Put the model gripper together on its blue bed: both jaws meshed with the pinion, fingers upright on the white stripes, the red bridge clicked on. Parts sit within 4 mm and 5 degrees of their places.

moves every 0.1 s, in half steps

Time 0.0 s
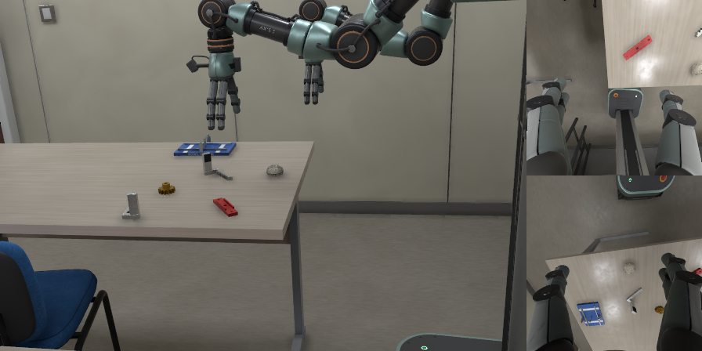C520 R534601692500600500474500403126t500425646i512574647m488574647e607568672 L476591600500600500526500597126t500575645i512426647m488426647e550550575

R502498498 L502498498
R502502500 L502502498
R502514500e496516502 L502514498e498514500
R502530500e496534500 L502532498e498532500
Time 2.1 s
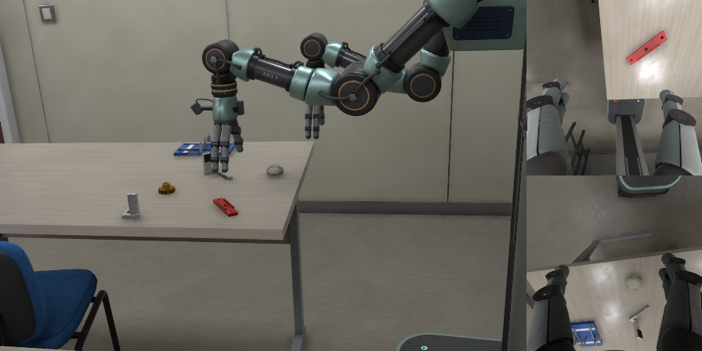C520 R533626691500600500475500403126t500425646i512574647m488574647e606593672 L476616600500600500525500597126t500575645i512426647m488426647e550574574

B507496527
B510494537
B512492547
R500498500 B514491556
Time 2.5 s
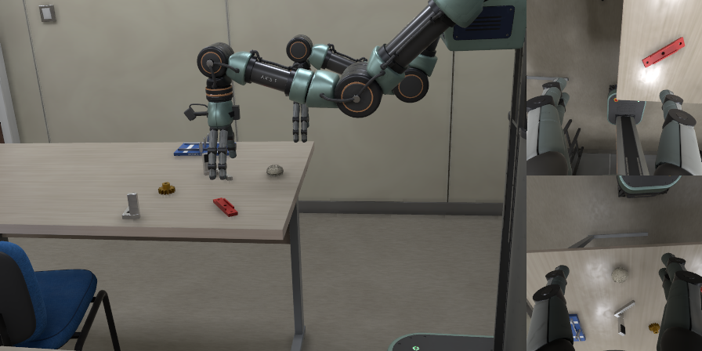C520 R521626683500600500485500401126t500425646i512574647m488574647e595593673 L474616586500600500515500599126t500575645i512426647m488426647e550574569

B516491564
B519490570
B520489575
B520489578
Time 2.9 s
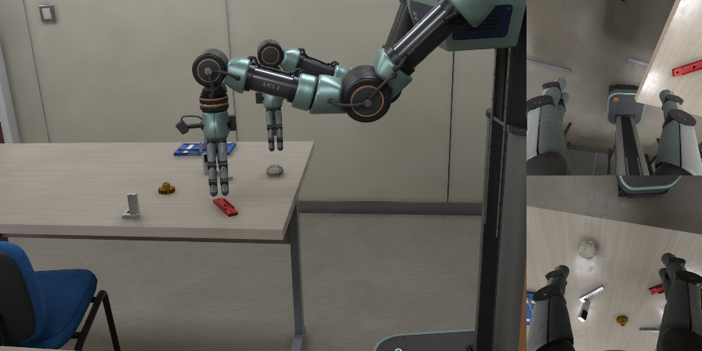C520 R500626665500600500506500400126t500425646i512574647m488574647e575593670 L474616560500600500494500600126t500575645i512426647m488426647e551574559

B520489578
B521489580
B519489576
B519489573
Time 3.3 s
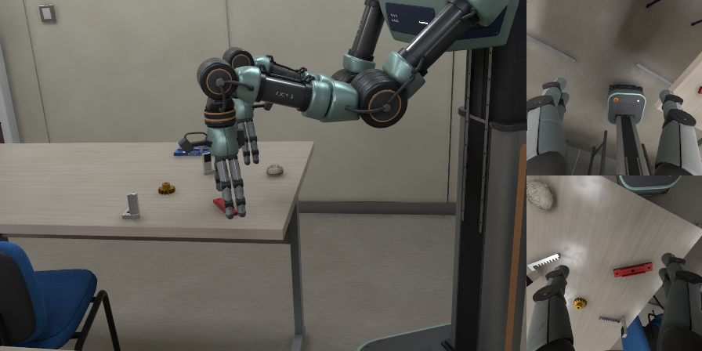C520 R480626638500600500529500404126t500425646i512574647m488574647e553593661 L480616530500600500471500596126t500575645i512426647m488426647e556574548

B517490566
B516491561
B513492553
B511493545
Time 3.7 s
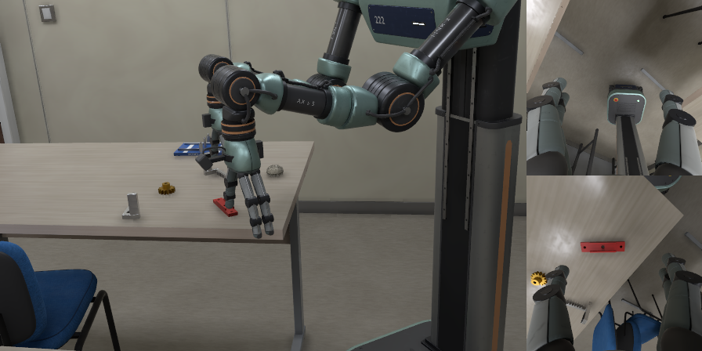C520 R470626615500600500547500412126t500425646i512574647m488574647e537593651 L490616509500600500453500588126t500575645i512426647m488426647e561574540

B509495534
B506496525
B503498513
hold
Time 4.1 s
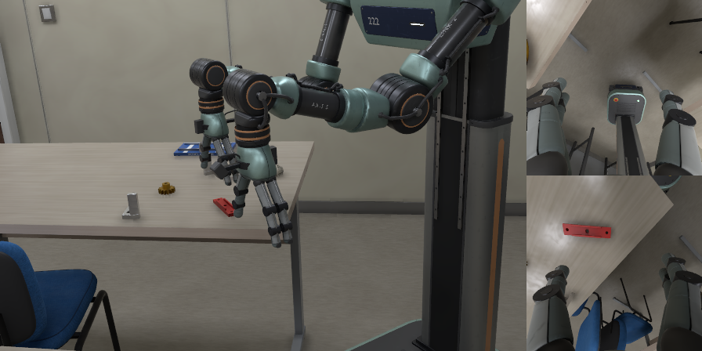C520 R467626605500600500553500415126t500425646i512574647m488574647e531593646 L495616501500600500447500585126t500575645i512426647m488426647e564574537

hold
hold
hold
hold
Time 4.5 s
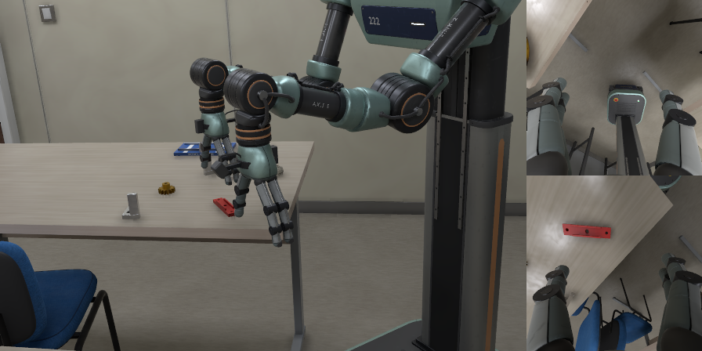C520 R467626605500600500553500415126t500425646i512574647m488574647e531593646 L495616501500600500447500585126t500575645i512426647m488426647e564574537

R490504514500510500500t500504500i500496500m500496500
R477508533500522500500t500512500i500488500m500488500
R464514549500534500500
R454518562500544500500t500510499i500489499m500489499
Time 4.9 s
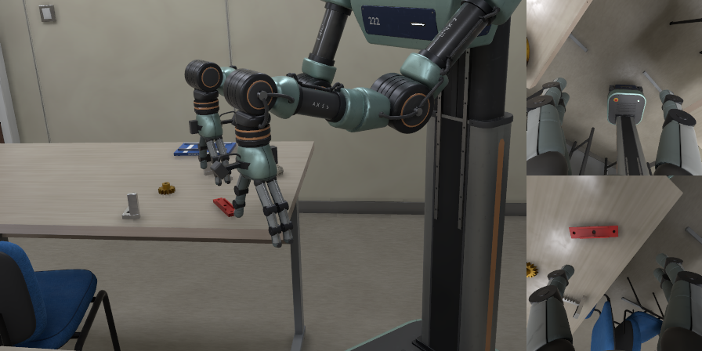C520 R463628611500600500540500408111t500435646i512564647m488564647e527592653 L495616501500600500447500585126t500575645i512426647m488426647e564574537

R450522568500548500500t500507499i500490499m500490499
R448522572498548502500t500506500i500489500m500489500
R448520570498548502500t500506500i500488500m500488500
R448520570500550500500t500506500i500489500m500489500
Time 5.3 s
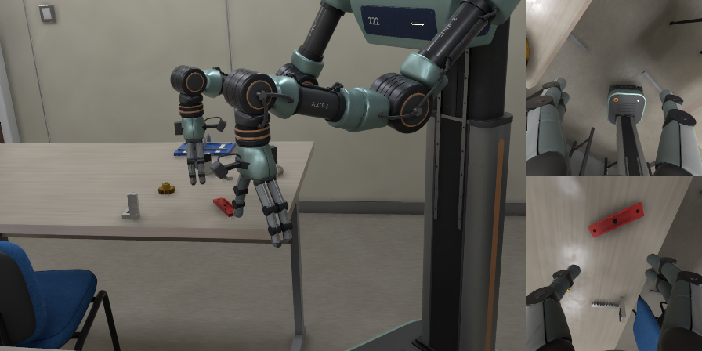C520 R451633626500600500505500400091t500443646i512551647m488551647e519588667 L495616501500600500447500585126t500575645i512426647m488426647e564574537

R448522570500550500500t500507500i500495500m500495500
R448522570500548502500t500508500i500496500m500496500
R448520570500548502500t500509500
R446520570500550500500t500501500i500495500m500495500
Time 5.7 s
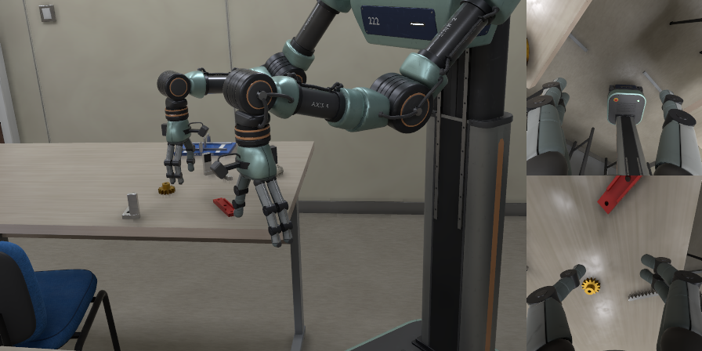C520 R439638642500600500468500405076t500451646i512545646m488545646e512582675 L495616501500600500447500585126t500575645i512426647m488426647e564574537

R448520568500548500500t500512500i500486499m500486499
R450518566500546502500t500502500i500499500m500499500
R458516559502542502500t500510500i500495500m500495500
R466514551502536502500t500498500i500507501m500507501
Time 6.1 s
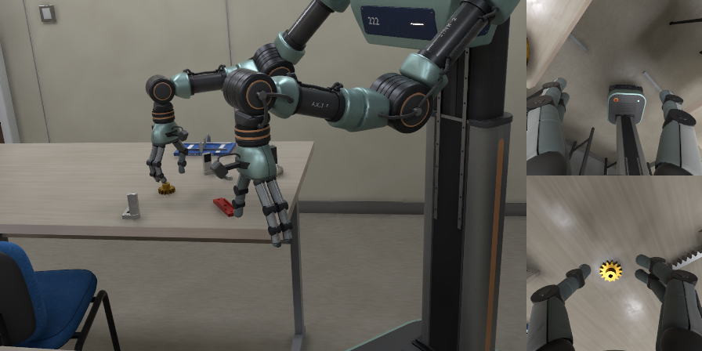C520 R428643656501600500437500422064t500458646i512539646m488539646e505576677 L495616501500600500447500585126t500575645i512426647m488426647e564574537

R475510535500526502500
R485504523500516502500i500505500m500505500
R494500512
R500498504500502500500
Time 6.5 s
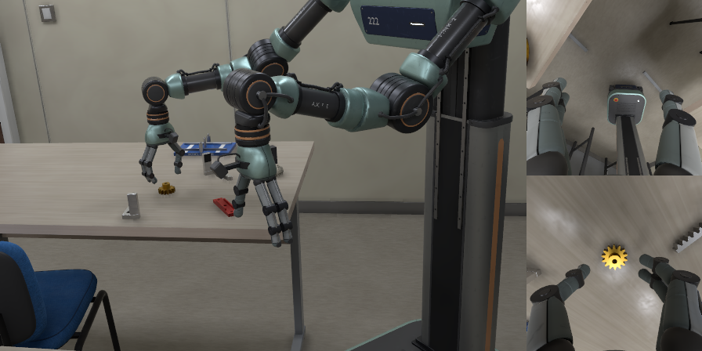C520 R424645662500600500427500431069t500456646i512543647m488543647e501574677 L495616501500600500447500585126t500575645i512426647m488426647e564574537

hold
hold
R504496498
hold
R504506498t500505500i500495500m500495500
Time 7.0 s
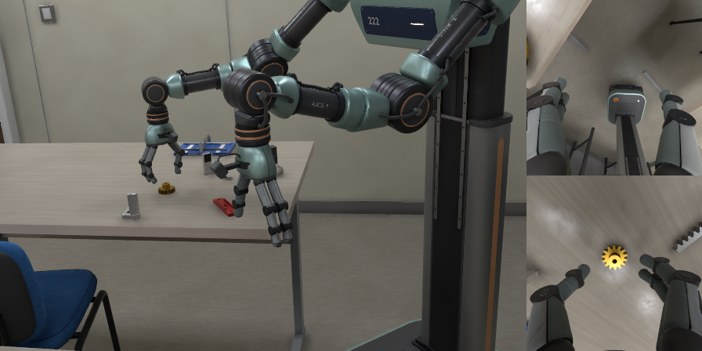C520 R424645662500600500427500432070t500456646i512543647m488543647e501574677 L495616501500600500447500585126t500575645i512426647m488426647e564574537

R504520498502500502500
R504528498t500505500i500495500m500495500
R504530498t500505500i500495500m500495500
R502526498i500497500m500497500
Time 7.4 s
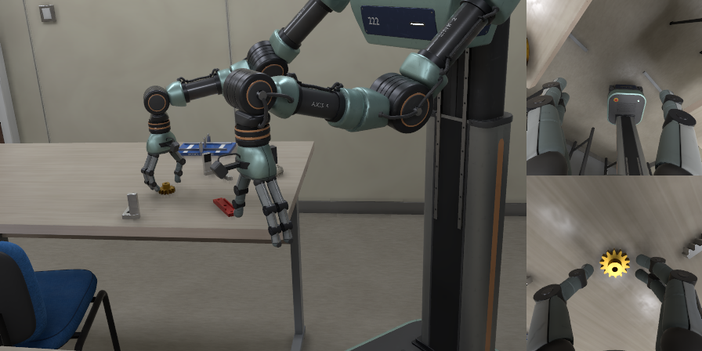C520 R424651661500600500427500432060t500461646i512538647m488538647e501575674 L495616501500600500447500585126t500575645i512426647m488426647e564574537

R502520500t500515497i500489498m500489498
R504512500t500504499i500497499m500497499
Rt500498500i500499500m500499500
Ri500503501m500503501
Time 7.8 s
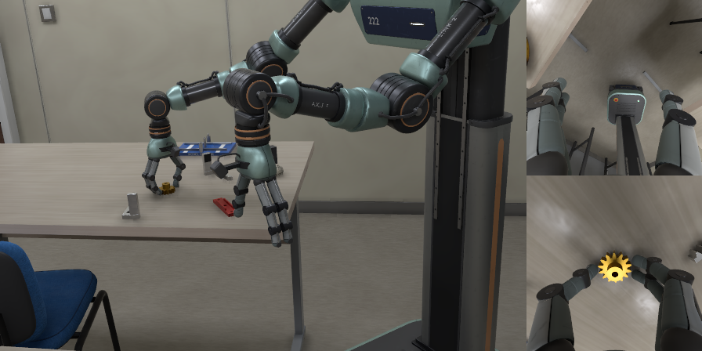C520 R424655661500600500427500432049t500467645i512533646m488533646e501575672 L495616501500600500447500585126t500575645i512426647m488426647e564574537

hold
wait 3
R504494500
hold
R504496500
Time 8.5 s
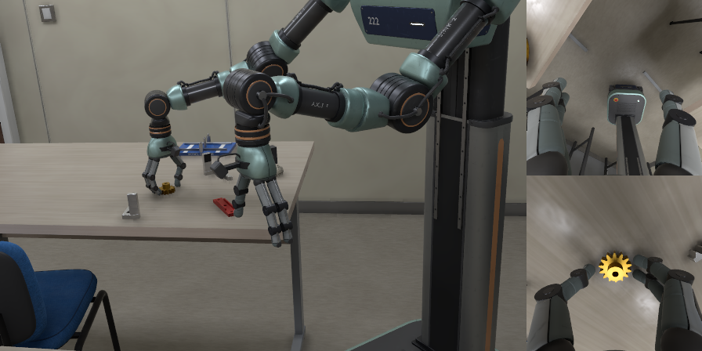C520 R424654661500600500427500432053t500464645i512534646m488534646e501575673 L495616501500600500447500585126t500575645i512426647m488426647e564574537

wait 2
Rt500504500i500496500m500496500
Rt500505500i500495500m500495500
hold
Rt500505500i500495500m500495500
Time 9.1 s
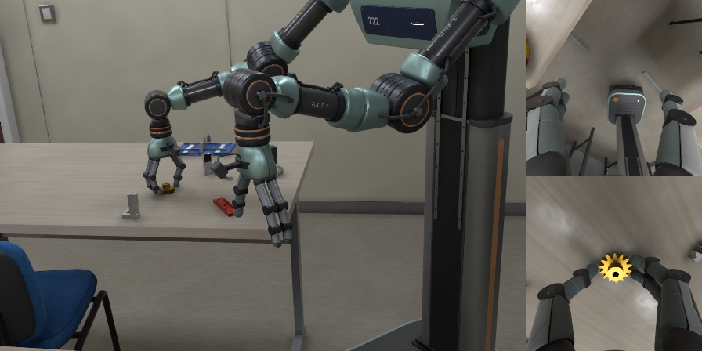C520 R424654661500600500427500432045t500468645i512531647m488531647e501575673 L495616501500600500447500585126t500575645i512426647m488426647e564574537

Rt500505500i500495500m500499500
Rt500505500i500495500m500501500
Rt500499500i500495500m500501500
Rt500503499i500498499m500496499
Rt500510497i500493498m500491498
Rt500517495i500489497m500487497
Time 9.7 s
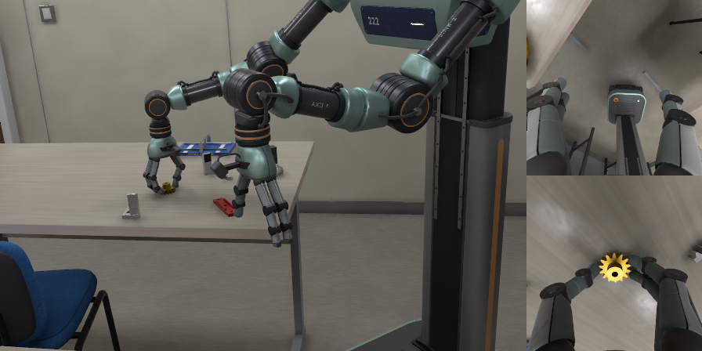C520 R424654661500600500427500432038t500472645i512527646m488528646e501575673 L495616501500600500447500585126t500575645i512426647m488426647e564574537

R504494498t500517495i500488497m500488497
R504480498i500487497m500488498
R502462500t500515496i500486497
R504438500t500509498i500491498
